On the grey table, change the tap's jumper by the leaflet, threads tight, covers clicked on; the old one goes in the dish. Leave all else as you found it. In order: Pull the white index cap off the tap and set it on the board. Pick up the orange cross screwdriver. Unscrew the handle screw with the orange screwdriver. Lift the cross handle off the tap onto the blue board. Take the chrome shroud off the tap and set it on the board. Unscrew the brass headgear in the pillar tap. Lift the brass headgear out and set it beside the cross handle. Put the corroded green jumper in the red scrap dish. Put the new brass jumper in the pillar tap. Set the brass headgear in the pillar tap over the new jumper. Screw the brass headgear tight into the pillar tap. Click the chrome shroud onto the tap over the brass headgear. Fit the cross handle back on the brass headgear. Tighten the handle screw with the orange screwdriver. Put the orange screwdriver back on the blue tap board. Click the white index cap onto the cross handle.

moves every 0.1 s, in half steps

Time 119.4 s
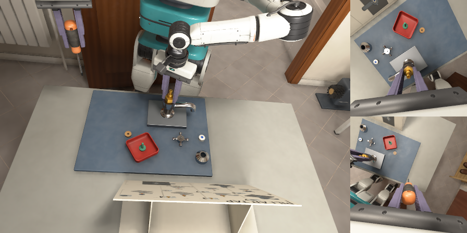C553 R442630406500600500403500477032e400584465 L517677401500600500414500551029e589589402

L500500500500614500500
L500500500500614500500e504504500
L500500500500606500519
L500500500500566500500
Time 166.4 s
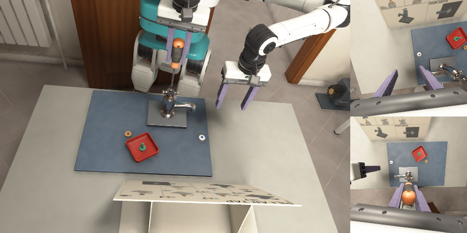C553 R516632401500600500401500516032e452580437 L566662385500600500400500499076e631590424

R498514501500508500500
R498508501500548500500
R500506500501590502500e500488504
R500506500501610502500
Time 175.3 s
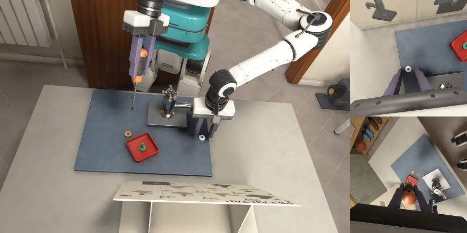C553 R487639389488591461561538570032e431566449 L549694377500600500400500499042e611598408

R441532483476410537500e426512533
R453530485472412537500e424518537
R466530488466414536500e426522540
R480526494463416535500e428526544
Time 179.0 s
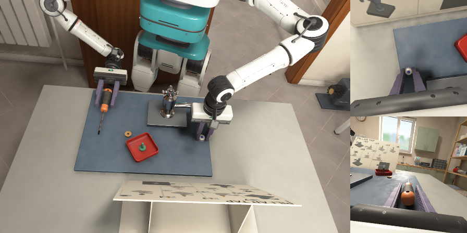C553 R456698404499506400400500501057e401645482 L549700377500600500400500499023e610601408

hold
hold
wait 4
R500490500 L500486500
R502476499503500501500 L500468500
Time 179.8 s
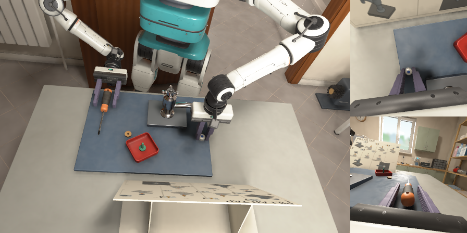C553 R457697404499506400400500501060e401645482 L549698377500600500400500499023e610601408

R500460496504500500500e483472499 L500440500
R498450494504500500500e478464500 L501414502
R500446496504500500500e478464502 L500398500
R500444496504500500500 L500390500
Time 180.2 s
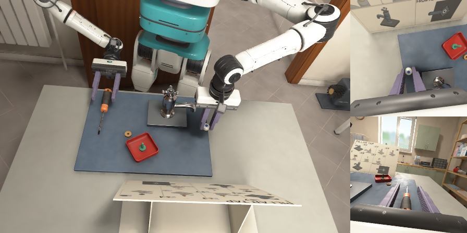C553 R456686403499510401400500501060e397638482 L549679377500600499400500499023e614593410

R500444496506500501500 L494388506
R500446496 L483394514
R501458497503498501500 L455426534e476460496
R501470497 L426460555e454466484
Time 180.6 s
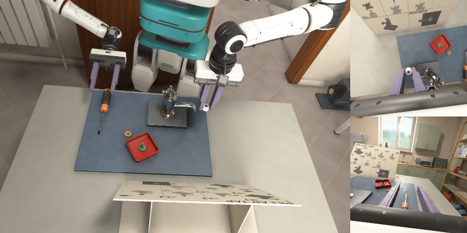C553 R457675403499513401400499501060e393631484 L542659382500600499400500499023e613584411

R499484498502500499500 L411488564502500499500e440478477
L409504566e434486476
L414510562e437488479
L424510556
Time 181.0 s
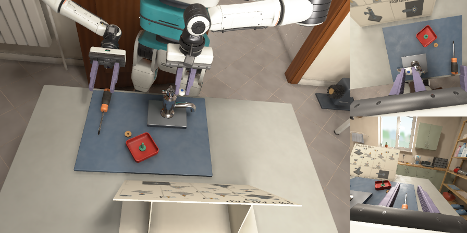C553 R456674402499514401400500501060e392630485 L523659396501600500400501499023e598580406

L445508540
L466504524
L484502512
hold
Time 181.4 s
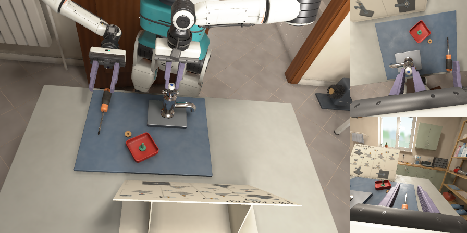C553 R456674402499514401400500501060e392630485 L516660401500600500400500499023e590580405

hold
hold
L500506500
L500514500
L500518500
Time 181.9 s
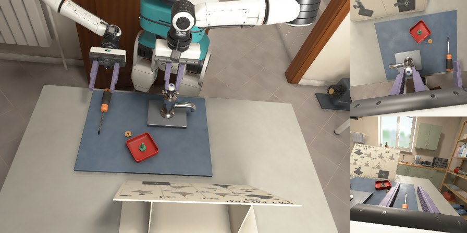C553 R456674402499514401400500501060e392630485 L517662401500600500400500499023e590580404

L500516500
L500514500
L500514500
L500514500
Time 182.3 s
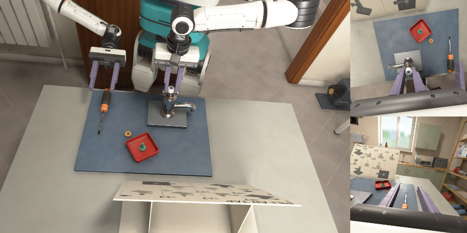C553 R456674402499514401400500501060e392630485 L517665401500600500400500499023e590582404

L500518500
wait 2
L502512499
L502506499
L500500500
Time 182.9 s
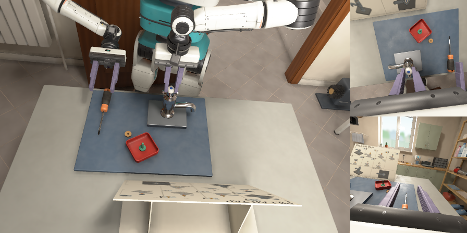C553 R456674402499514401400500501060e392630485 L517665401500600500400500499023e590582404

L500494500
hold
hold
L500494500500500500519
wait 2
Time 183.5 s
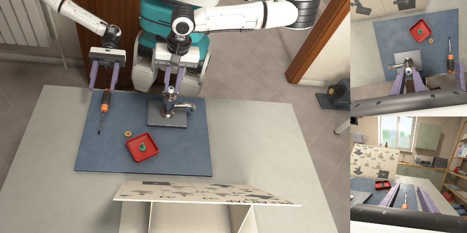C553 R456674402499514401400500501060e392630485 L517665401500600500400500499023e590582404

hold
hold
hold
L502500499
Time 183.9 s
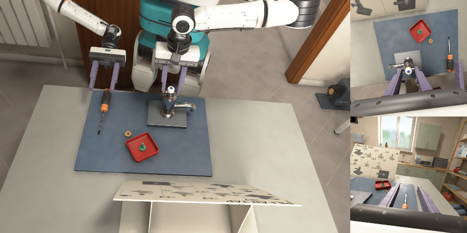C553 R456674402499514401400500501060e392630485 L516664401500600500400500499042e590582404

L500490500
L501474502500500500538
L508452502
L520436501e522468516
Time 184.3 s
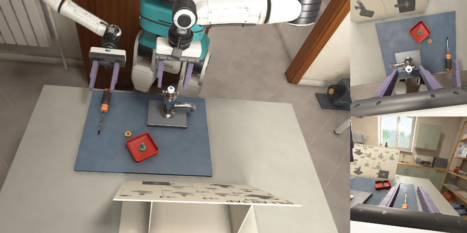C553 R456674402499514401400500501060e392630485 L517658401500600500400500499080e592579405

L547436506e548470524
L573446510e574482531
L583458511
L575468509
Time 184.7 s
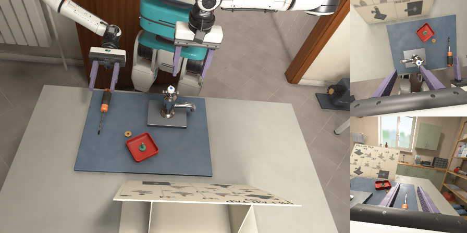C553 R456674402499514401400500501060e392630485 L531646403499600500400499499080e606575411

R500500500 L552480507
L531488504
L516496502
hold
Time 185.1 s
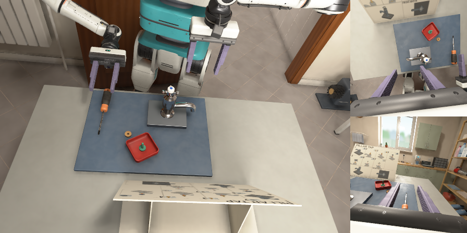C553 R456674402499514401400500501060e392630484 L539642404499600500400499499080e614576415

L500500500
hold
hold
hold
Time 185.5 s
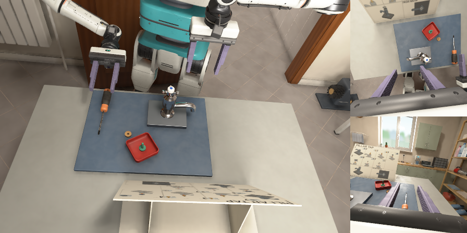C553 R456674402499514401400500501060e392630484 L539642404500600500400500499080e614576415

hold
hold
hold
hold
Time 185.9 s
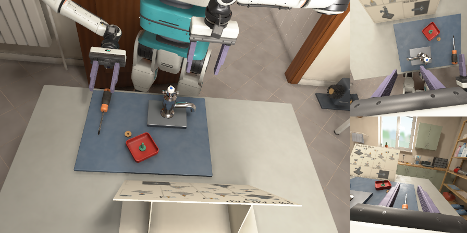C553 R456674402499514401400500501060e392630484 L539642404500600500400500499080e614576415

hold
hold
hold
hold
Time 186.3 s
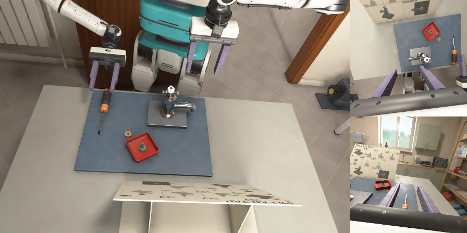C553 R457674402499514401400500501060e392630484 L539642404500600500400500499080e614576415

done
